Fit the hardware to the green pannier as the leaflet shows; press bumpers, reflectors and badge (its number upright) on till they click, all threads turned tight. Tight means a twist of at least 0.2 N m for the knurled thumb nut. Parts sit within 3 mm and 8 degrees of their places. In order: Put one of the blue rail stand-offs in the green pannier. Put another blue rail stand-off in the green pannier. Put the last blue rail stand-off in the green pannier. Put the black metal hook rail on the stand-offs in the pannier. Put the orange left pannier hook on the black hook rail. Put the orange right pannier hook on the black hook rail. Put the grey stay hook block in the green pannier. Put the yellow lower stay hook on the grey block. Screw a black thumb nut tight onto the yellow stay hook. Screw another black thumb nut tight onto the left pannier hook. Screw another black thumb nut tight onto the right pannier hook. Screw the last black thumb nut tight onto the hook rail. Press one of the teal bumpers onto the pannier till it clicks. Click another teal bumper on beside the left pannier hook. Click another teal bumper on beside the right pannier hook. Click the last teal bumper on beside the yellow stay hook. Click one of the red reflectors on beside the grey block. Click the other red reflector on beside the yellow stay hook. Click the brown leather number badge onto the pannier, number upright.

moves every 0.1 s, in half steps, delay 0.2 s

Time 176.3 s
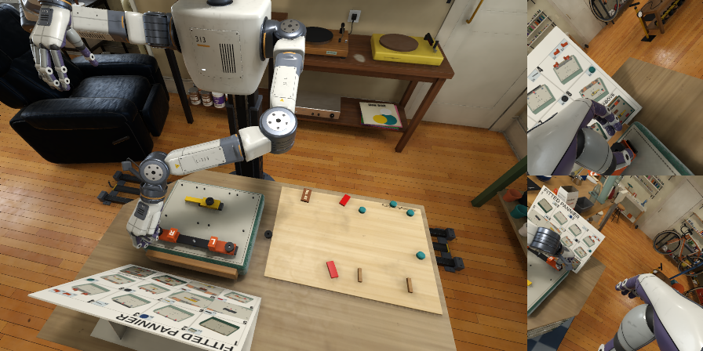C551 R382580399500600500479500402096t515488623i521606624m504606625r487607622l472604602e327571465 L418665329500600501546499589033t524479625i523431625m506431625r490460562l478461557e510608374

L505504543t496496499
L472500536t500499500r500500502l500500501
L450498532t502501500
L442500530i501506499
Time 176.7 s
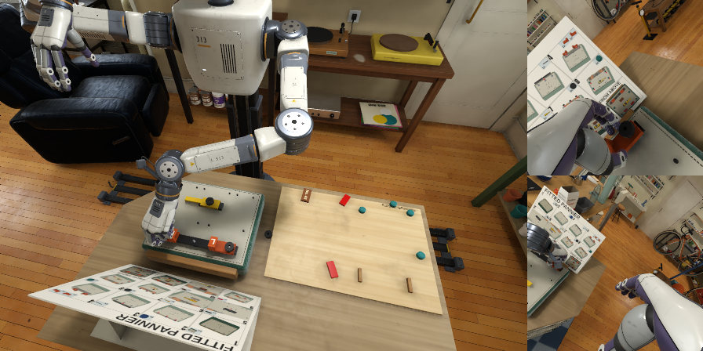C551 R383580398500600500479500402096t515488623i521606624m504606625r487607622l472604602e327571465 L426665332500600500545500589030t513474624i523427626m506430625r490460564l478461558e517608374

L451500499i501508499
L464502470i500503500m501507499
L497500456i500500501
L528500464i500499500m500501500
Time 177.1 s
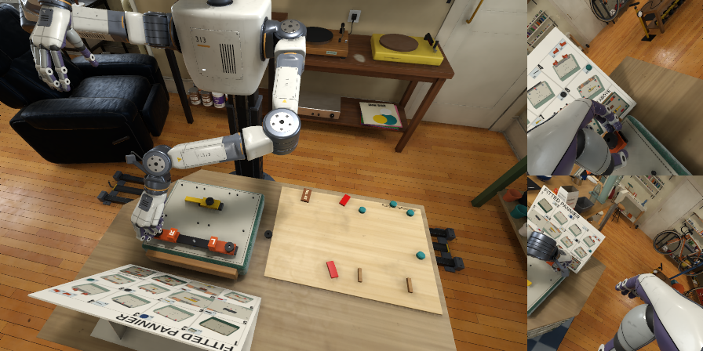C551 R382580399500600500479500402096t515488623i521606624m504606625r487607622l472604602e327571465 L416665334501600501545499589030t515475624i524432625m506429625r490460566l478461559e507608375

L547500471i500499500e539490492
L554500477t495499500m500499500e545492493
L554500500t491496500e551498495
L540502529t490491499e548504498
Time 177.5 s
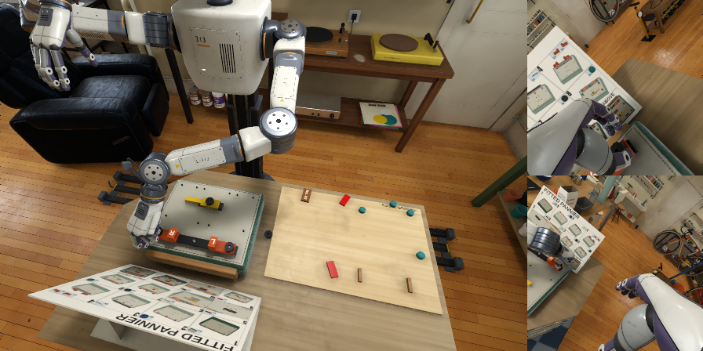C551 R382580399500600500479500402096t515488623i521606624m504606625r487607622l472604602e327571465 L418665329500600501546499589033t524480624i524431625m506431625r490460566l478461559e510608374

L505504543t497496500
L471500538t500499500
L450500532t502501500
L442500530i500507499
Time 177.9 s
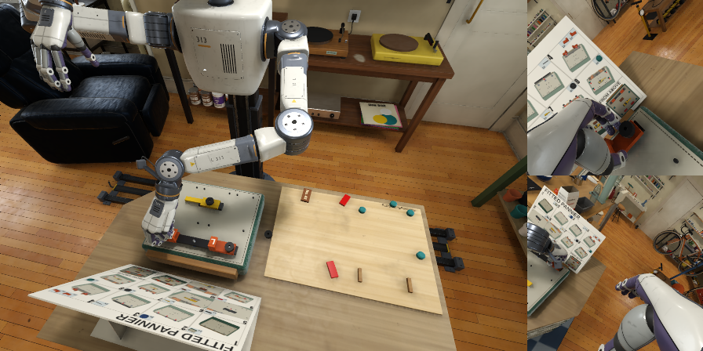C551 R383580398500600500479500402096t515488623i521606624m504606625r487607622l472604602e327571465 L426665332500600500545500589031t513475624i523427626m506431625r490460566l478461559e517608374

L450500501i500509499
L464500470i500503500m501507499
L497500456i500499500
L526500463m500501500e518492496
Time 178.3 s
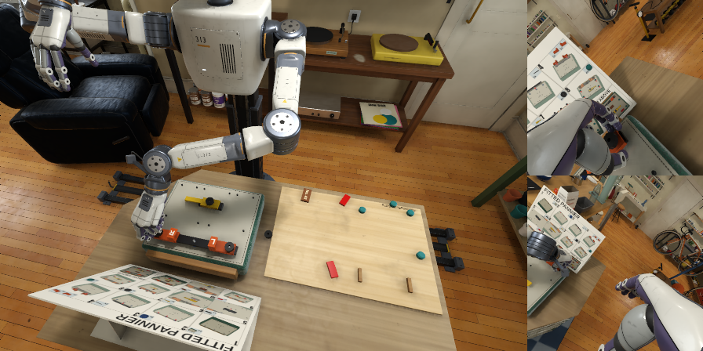C551 R382580399500600500479500402096t515488623i521606624m504606625r487607622l472604602e327571465 L416665334501600501545499589030t515476624i524432625m506429625r490460566l478461559e507608375

L544500472e539492494
L551500472m500499500
L542502476t491495499m500499500
Lt491490499
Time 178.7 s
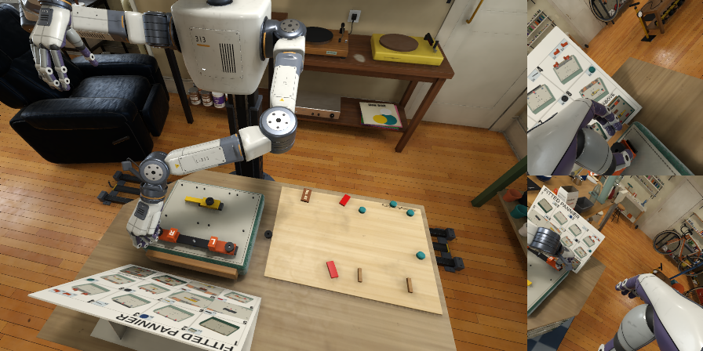C551 R382580399500600500479500402096t515488623i521606624m504606625r487607622l472604602e327571465 L419665329500600501546499589036t523482625i524431625m507431625r490460566l478461559e512607374

Lt497495499
Lt501499500
Lt502501500
hold
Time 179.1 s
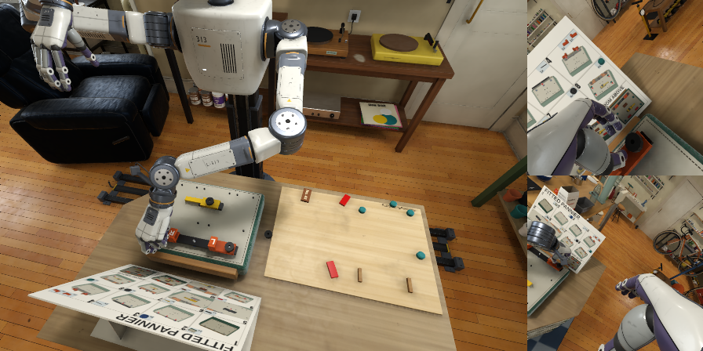C551 R383580398500600500479500402096t515488623i521606624m504606625r487607622l472604602e327571465 L424665325500600501545499589029t513474624i524431625m507431625r490460566l478461559e514607374

L503500503
L512500524
L516502548498500501500
L499500549
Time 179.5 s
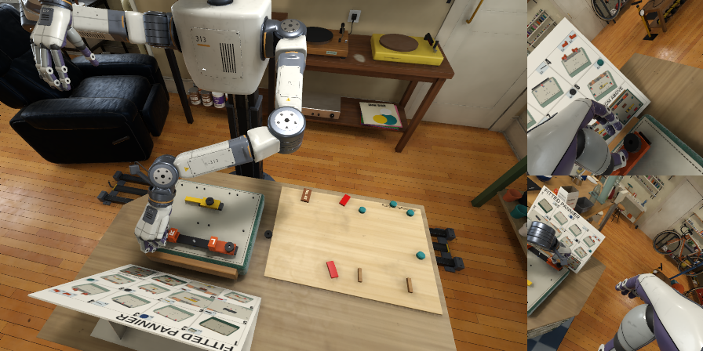C551 R383580399500600500479500402096t515488623i521606624m504606625r487607622l472604602e327571465 L424665326500600501545499589030t515475624i524431625m507431625r490460566l478461559e515608374

L474500537
L453502531i500505499
L445502529i500510499e452498502
L448502503i500509499e450494503
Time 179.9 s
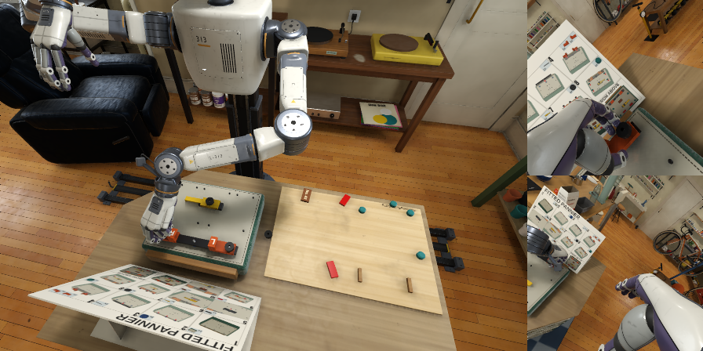C551 R383580398500600500479500402096t515488623i521606624m504606625r487607622l472604602e327571465 L424665333500600499545501589034t515475624i523423626m507431625r490460566l478461559e517609374

L463500469i500503499m500508498
L496498453i500499500m500504499
L528500464m500501500
L547502471m500499500
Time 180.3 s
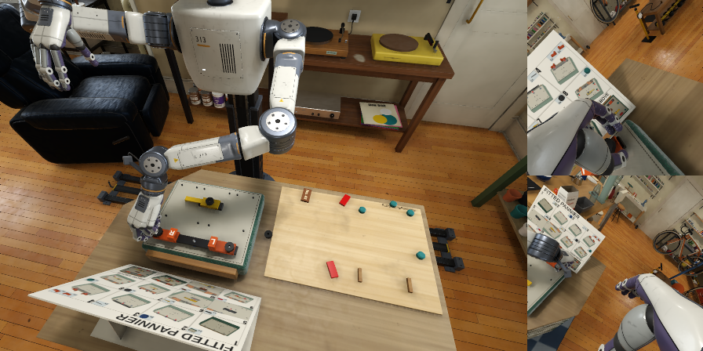C551 R382580399500600500479500402096t515488623i521606624m504606625r487607622l472604602e327571465 L414665332500600500546500589028t515475624i524433625m506431625r490460566l478461559e507608375

L554502477i500499500
L553502502m500499500
L540502529t490492499e549496496
L505504543t497496499e517498498
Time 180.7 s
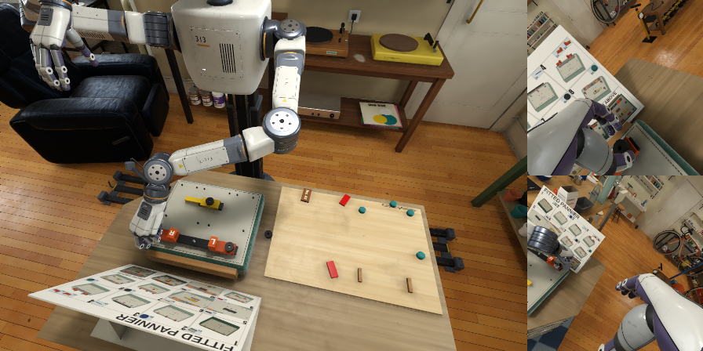C551 R382580399500600500479500402096t515488623i521606624m504606625r487607622l472604602e327571465 L422665328500600499545501589035t519481625i524431625m506431625r490460566l478461559e515608374

L472500536t500499500
L452500533i500504500
L444500531i501508499
L450502501i500509499
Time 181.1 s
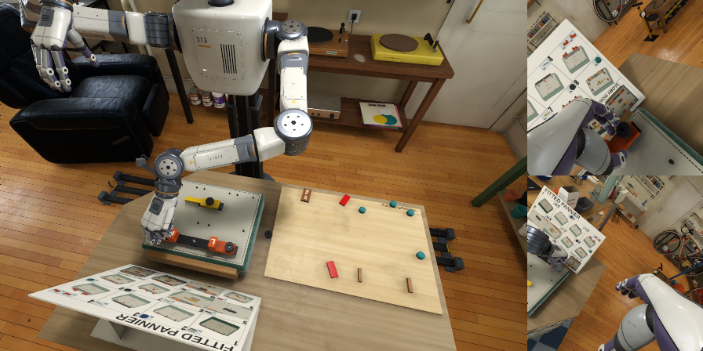C551 R383580398500600500479500402096t515488623i521606624m504606625r487607622l472604602e327571465 L423665333500600499545501589033t514475624i523424626m506430625r490460566l478461559e515608374

L463502469i500503500m501508499
L496500453t501500500i500499500
L526500463m500501500
L547500471
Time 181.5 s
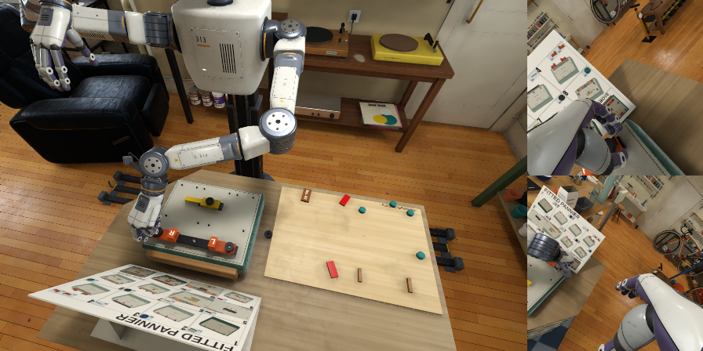C551 R382580399500600500479500402096t515488623i521606624m504606625r487607622l472604602e327571465 L414665332500600500546500589028t514475624i524433625m507431625r490460566l478461559e507609375

L553500479t496499500m500499500e545494493
L553502502t491497500m500499500e551494495
L542502528t490492499
L505504543
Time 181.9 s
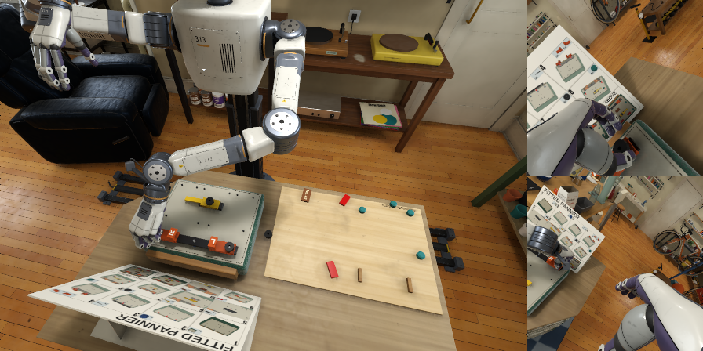C551 R382580399500600500479500402096t515488623i521606624m504606625r487607622l472604602e327571465 L422665328500600499545501589035t520481625i524431625m507431625r490460566l478461559e515608374

L472500536t500499500
L450500534
L444502531i500508499
L450502501i499508499
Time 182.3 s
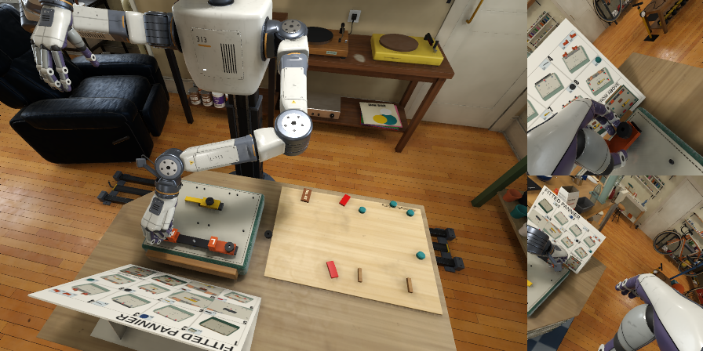C551 R383580398500600500479500402096t515488623i521606624m504606625r487607622l472604602e327571465 L423665333500600499545501589033t514475624i524424626m506430625r490460566l478461559e515609374

L465502468i500502500m500507498
L498498454i500499500m500503499
L528500464m500501500e518492494
L546500473e539492492
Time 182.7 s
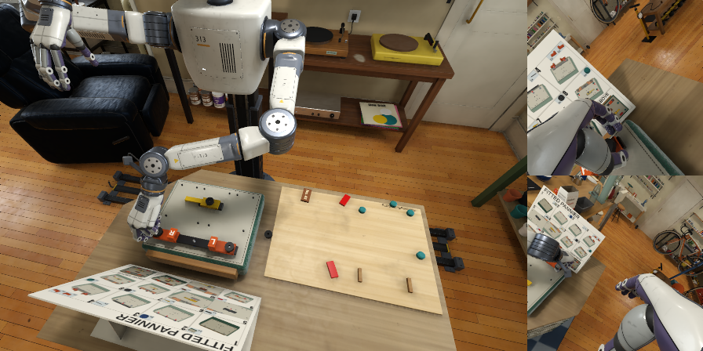C551 R382580399500600500479500402096t515488623i521606624m504606625r487607622l472604602e327571465 L414665332500600500546500589029t515475625i524432625m506431625r490460566l478461559e507609375

L554500477m500499500
L553502502t491496499
L542502530t490492498
L503504542t497496499
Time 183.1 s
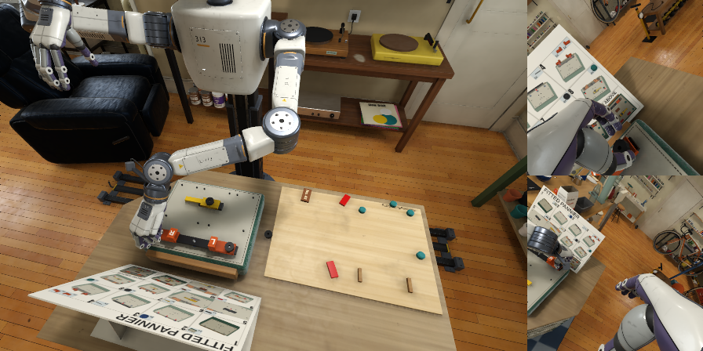C551 R382580399500600500479500402096t515488623i521606624m504606625r487607622l472604602e327571465 L422665328500600499545501589035t519481625i524431625m506431625r490460566l478461559e515608374

L472502536t500499500
L450500534t502501501i500504500
L444500531i500508499e454496502
L450500501t501501500i500508499m500504500
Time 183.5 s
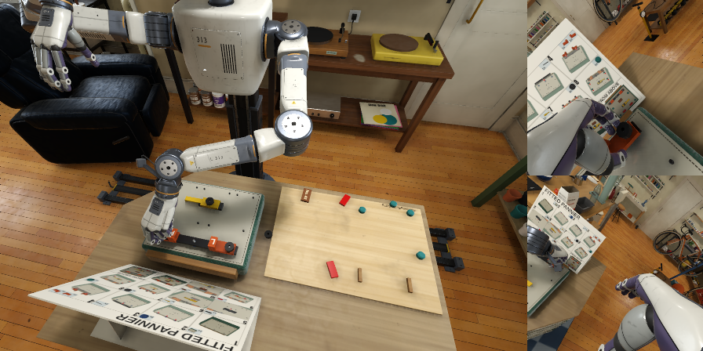C551 R383580398500600500479500402096t515488623i521606624m504606625r487607622l472604602e327571465 L423665333500600499545501589033t514475624i524424626m506430625r490460566l478461559e515609374

L465502468i500502500m500508499
L497500456i500499500
L526500463m500501500
L545500470i500499500m500499500
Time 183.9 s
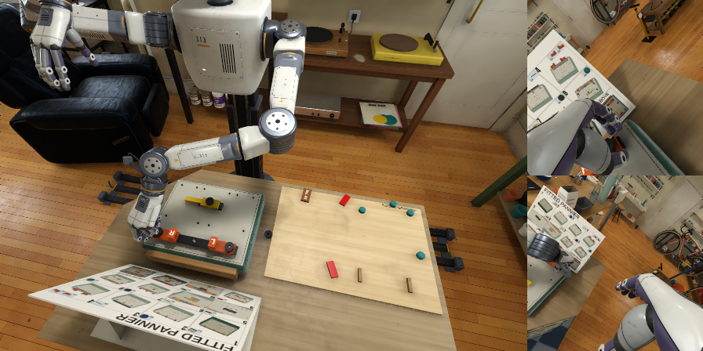C551 R382580399500600500479500402096t515488623i521606624m504606625r487607622l472604602e327571465 L415665332500600500545500589029t515476624i524432625m506431625r490460566l478461559e507609375

L550500474
L541502478t491496499
Lt490491499
Lt495492499
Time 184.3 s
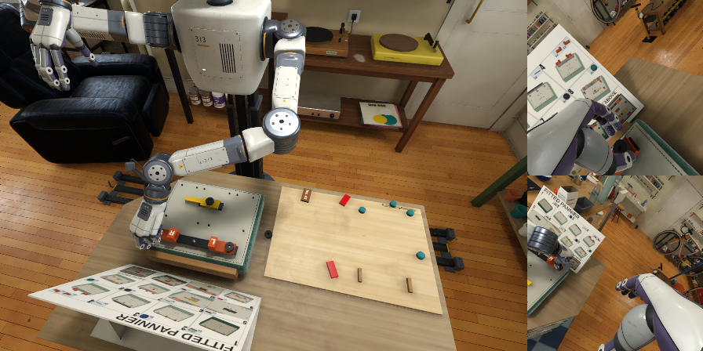C551 R382580399500600500479500402096t515488623i521606624m504606625r487607622l472604602e327571465 L422665328500600500545500589037t520483625i524431625m506431625r490460566l478461559e513609374

Lt500498500
Lt502501500
hold
hold
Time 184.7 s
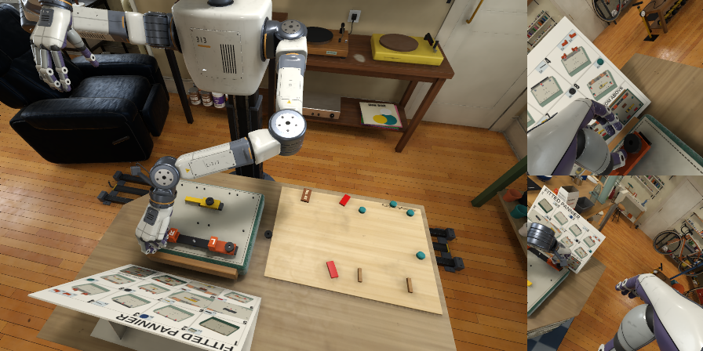C551 R383580398500600500479500402096t515488623i521606624m504606625r487607622l472604602e327571465 L423666326500600500545500589028t513474624i524431625m506431625r490460566l478461559e514609374

L500500500
hold
hold
hold
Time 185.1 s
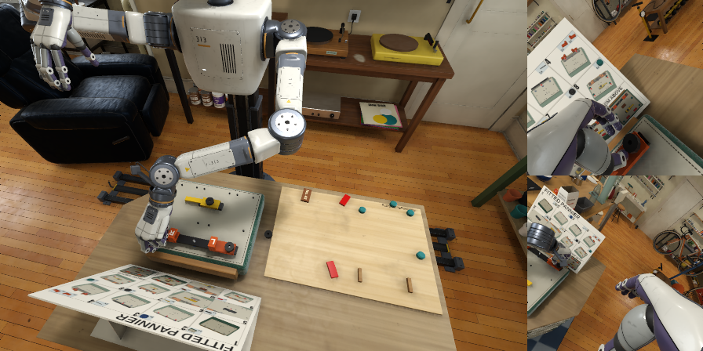C551 R383580398500600500479500402096t515488623i521606624m504606625r487607622l472604602e327571465 L423665326500600500545500589030t515476624i524431625m506431625r490460566l478461559e514609374

hold
hold
L514500524
L523498545502500501500e536498497
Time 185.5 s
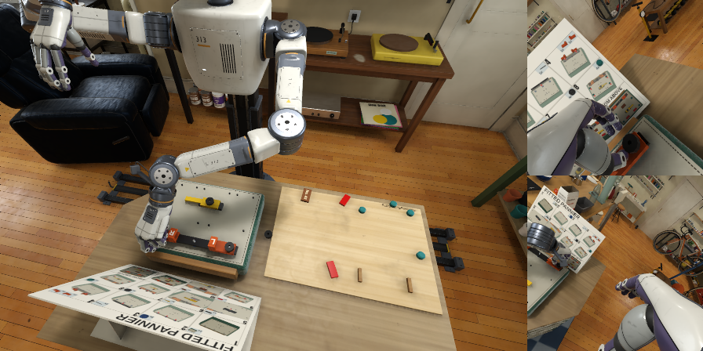C551 R383580399500600500479500402096t515488623i521606624m504606625r487607622l472604602e327571465 L423665326500600499546501589030t515476624i524431625m506431625r490460566l478461559e514609374

L506500547
L477498533
L453502531
L445502529i500510499
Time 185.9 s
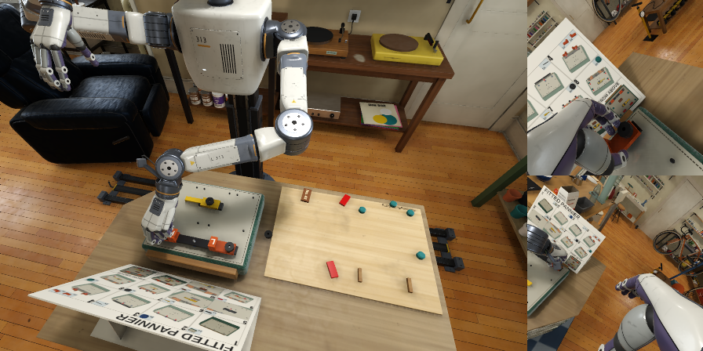C551 R383580398500600500479500402096t515488623i521606624m504606625r487607622l472604602e327571465 L425665333499600500545501589034t515476624i523423626m506431625r490460566l478461559e517609374

L450502501i500510499
L462500471i500503499m501507498
L497498456i500499500
L527500462500500500500m500501500e516490496
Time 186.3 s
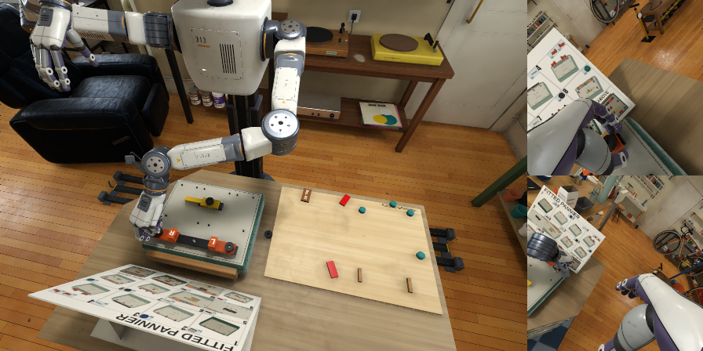C551 R382580399500600500479500402096t515488623i521606624m504606625r487607622l472604602e327571465 L415665333500600500545500589029t515476624i524433625m506430625r490460566l478461559e508609375

L547502469
L550500476498496499500i500499500
L531502500499476498500
L504502524499456498500t490493499
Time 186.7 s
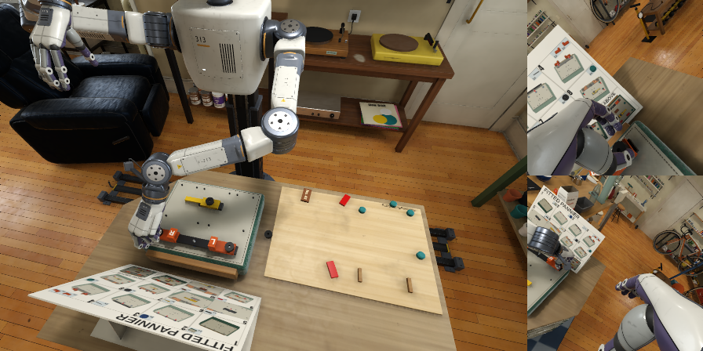C551 R382580399500600500479500402096t515488623i521606624m504606625r487607622l472604602e327571465 L420665328499600501545500589036t525482625i524431625m506431625r490460566l478461559e512608374

L486502529500444500500t492492499
L489502518500440500500t497497500
L494500507500440500500t501500500m500499500e446500510
L497498503500444500500
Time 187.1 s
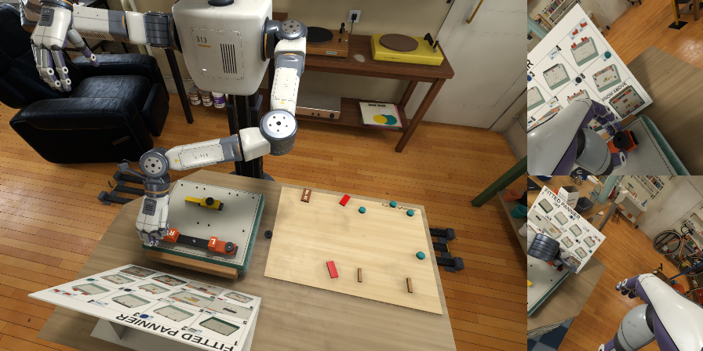C551 R383580398500600500479500402096t515488623i521606624m504606625r487607622l472604602e327571465 L421665332500600500513500599028t512474624i524431625m506431625r490460566l478461559e506610375

L500498500498464499500
L502500499501484498500
Lt500501500
L500500500500500500500
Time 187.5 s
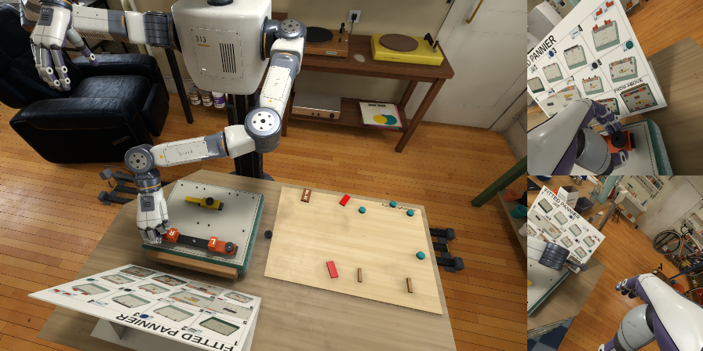C551 R383580399500600500479500402096t515488623i521606624m504606625r487607622l472604602e327571465 L420665332499600500487500599029t515475624i524431625m506430625r490460566l478461559e499610377

hold
hold
Lt500496500i500504500m500505500
L498500499501498498500
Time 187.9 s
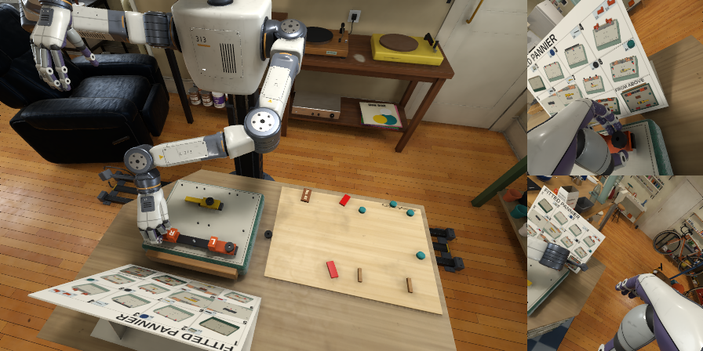C551 R383580399500600500479500402096t515488623i521606624m504606625r487607622l472604602e327571465 L421665332500600500486500599030t515476624i524431625m506430625r490460566l478461559e499610377

Lt500496500i500504500m500505500
L498500501500502500500t500496500i500499500m500501500
L499500502t500496500
L500500500500506500500t501495498i499504499m500504498
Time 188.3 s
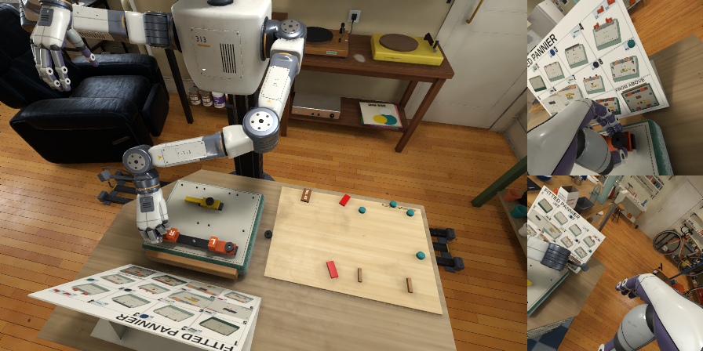C551 R383580398500600500479500402096t515488623i521606624m504606625r487607622l472604602e327571465 L420665332500600500486500599023t515472624i524434625m506434626r490460566l478461559e498610377

L500500500500516500500t502484495i499511498m500511496r500500498l501500498
L500500500500528500500t502483494i499511497r500500497
L500500500500534500500t502482494i499510497m499511496l501499497
L499500502500538500500t501481494r500500497
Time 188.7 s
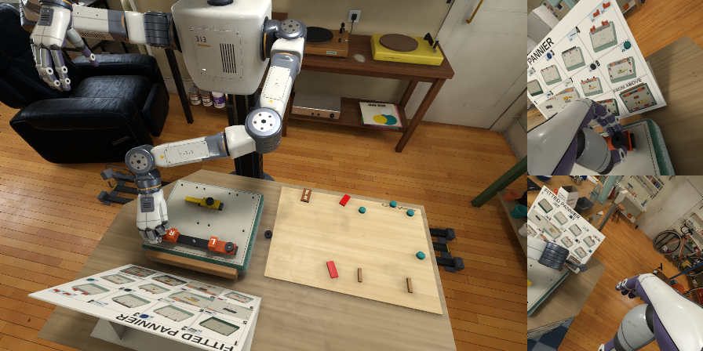C551 R383580398500600500479500402096t515488623i521606624m504606625r487607622l472604602e327571465 L421665332500600500496500600019t515470624i524435625m506436625r491460564l479461558e501610376

L498498501499540502500r500500497l500500498
L498498501499540502500t499479493i498511497m500510496l500500498e536492491
L498500499500538500500t499478491i498512496m501511495r500500497l500500498
L498500499500540500500t498477491l500499498
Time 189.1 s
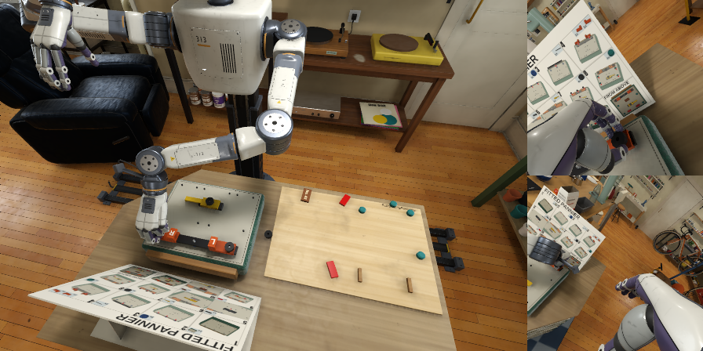C551 R383580399500600500479500402096t515488623i521606624m504606625r487607622l472604602e327571465 L421665332500600500522500598018t518469624i524435625m505437625r491460561l479460555e508610375

L498498499500540500500t498478492r499499497l500499498
L498498499499536502500m500510496l500499498
L498498501500524500500t497479492i499511497
Lt496480492i499510497m500509496r500499499l500499499
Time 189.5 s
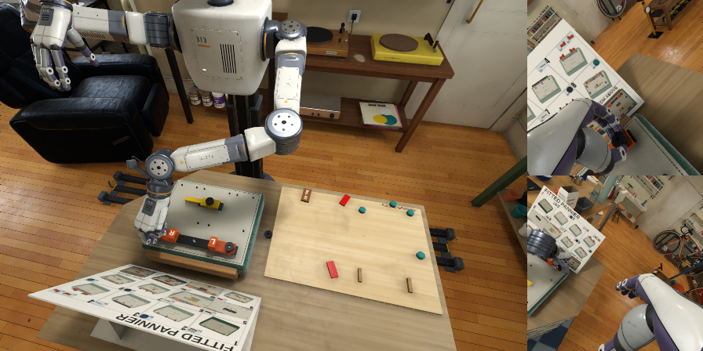C551 R383580399500600500479500402096t515488623i521606624m504606625r487607622l472604602e327571465 L421665332500600499546500589018t518469624i523436625m506437625r490459557l479459552e513609374

Lt496480493
Lt495481493r500498499
Li499510497m500508496
L498500501501508502500t495482494m500508497
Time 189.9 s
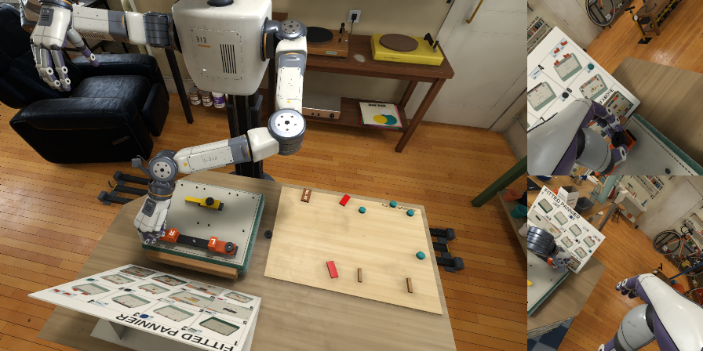C551 R383580398500600500479500402096t515488623i521606624m504606625r487607622l472604602e327571465 L421665332500600499550500587018t518469624i524435625m506437625r490458556l478458551e514609374

L498500501501522502500
L498500501502532501500
L498500501500536500500
L498498501500538500500e513490497
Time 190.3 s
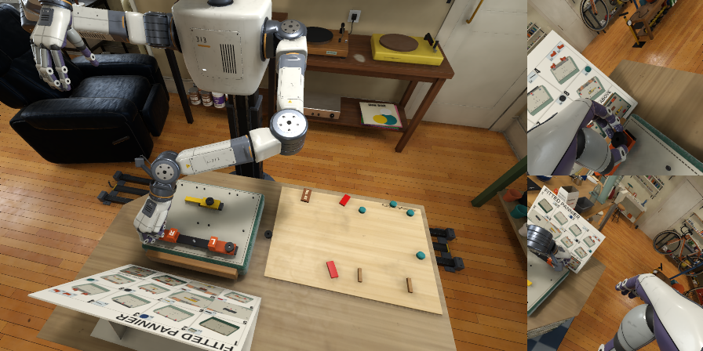C551 R383580399500600500479500402096t515488623i521606624m504606625r487607622l472604602e327571465 L421665332500600500557500582018t517469624i524436625m505437625r490457556l478458551e515609374

L498498501500538500500t494482494i498508498
L498500501500538500500
L498500501500538500500m501507497
L498500501502530501500
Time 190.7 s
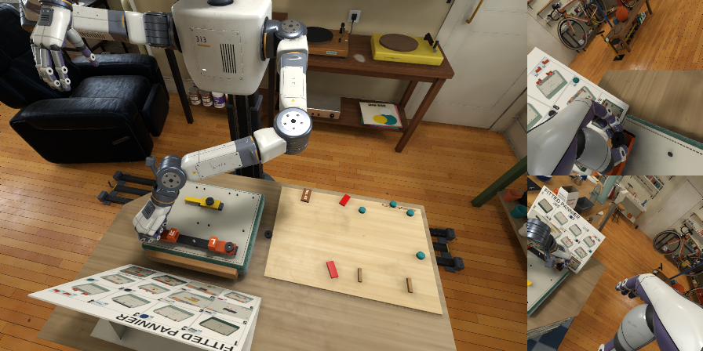C551 R383580398500600500479500402096t515488623i521606624m504606625r487607622l472604602e327571465 L421665332500600500578500563018t517470624i523435625m505437625r490457556l478458551e518607373

Lt493482493
L497498503500506500500
Lt493483494
hold
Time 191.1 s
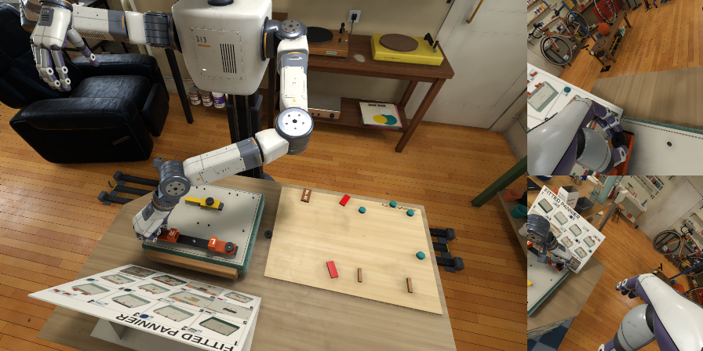C551 R383580398500600500479500402096t515488623i521606624m504606625r487607622l472604602e327571465 L421665332500600500585500552019t516470624i523435625m506437625r490457556l478458551e518607373

L499500502500500500500
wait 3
L498500501502498501500t495485495i500507498m500506498
L498500501502496501500t497494498i500503499m500502499
Lt500501500i500499500m500499500
